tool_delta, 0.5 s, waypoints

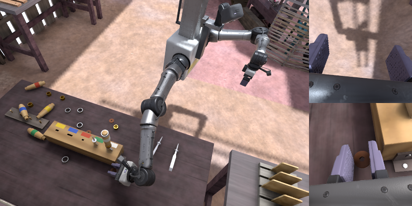R -135 924 313, -84 44 31, 33 -3 94, 27. L 652 874 906, 0 100 0, -53 0 -85, 94. Base. Camera 983, 5 79 61, 100 -6 0

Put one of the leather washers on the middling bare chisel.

R553524379559502471473 L499500501 B500500500
